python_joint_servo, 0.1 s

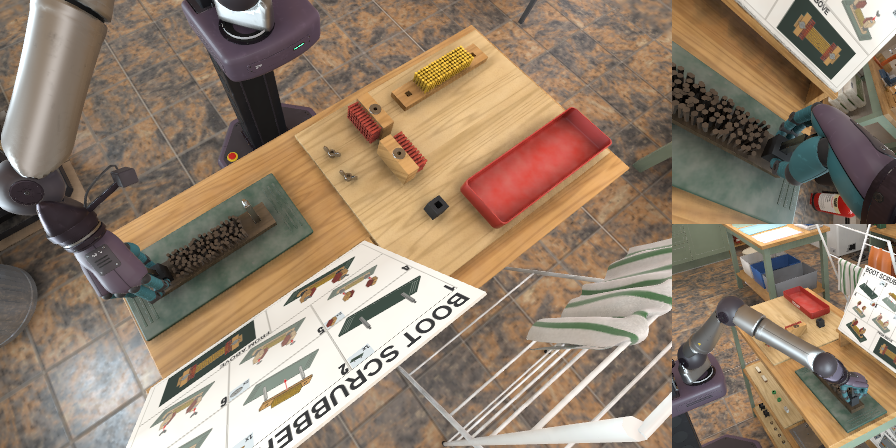R joints 53 47 -3 66 41 51 -76, 513 -456 59, 0 0 -100, 100 0 0, 27, tips 15 25 124, 24 67 125, 7 67 125, -10 40 62, -21 40 56. Torso joints 607. Base. Camera 783 -242 660, -26 19 -95, 57 82 1
arm.servo_j([0.921, 0.816, -0.047, 1.150, 0.723, 0.896, -1.335])
arm.gripper.move(0.027)
arm.move_thumb(0.015, 0.025, 0.124)
arm.move_index(0.024, 0.067, 0.125)
arm.move_middle(0.007, 0.067, 0.125)
arm.move_ring(-0.010, 0.040, 0.062)
arm.move_little(-0.021, 0.040, 0.056)
torso.move(0.607)
base.move(0.000, 0.000, 0.000)

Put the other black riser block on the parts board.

arm.servo_j([0.918, 0.803, -0.052, 1.141, 0.716, 0.915, -1.318])
arm.gripper.move(0.012)
arm.move_thumb(0.016, 0.045, 0.118)
arm.move_index(0.023, 0.056, 0.122)
arm.move_middle(0.006, 0.056, 0.121)
arm.move_ring(-0.010, 0.040, 0.059)
arm.move_little(-0.021, 0.040, 0.054)
